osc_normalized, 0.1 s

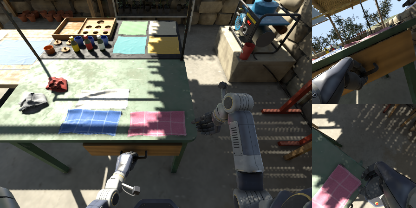R 470 -185 887, 12 74 -66, 13 -67 -73, 23, tips 15 28 124, 21 66 125, 4 66 125, -12 66 122, -27 68 109. L 374 105 689, 44 -31 -84, -89 0 -46, 0, tips 17 -47 122, 21 -58 124, 6 -49 124, -12 -49 120, -28 -58 109. Base. Head 0 52. Camera 109 0 1494, 61 0 -79, 0 -100 0

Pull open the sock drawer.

[0.000, 0.000, 0.000, 0.000, 0.000, 0.000, 0.53, 0.000, 0.000, 0.000, 0.000, 0.000, 0.000, 0.000, 0.000, 0.000, 0.000, 0.000, 0.000, 0.000, 0.000, 0.000, -0.061, 0.000, -0.001, 0.000, 0.000, 0.000, 1.00, 0.000, 0.000, 0.000, 0.000, 0.000, 0.000, 0.000, 0.000, 0.000, 0.000, 0.000, 0.000, 0.000, 0.000, 0.000, 0.000, 0.000, 0.000, 0.000, 0.000]
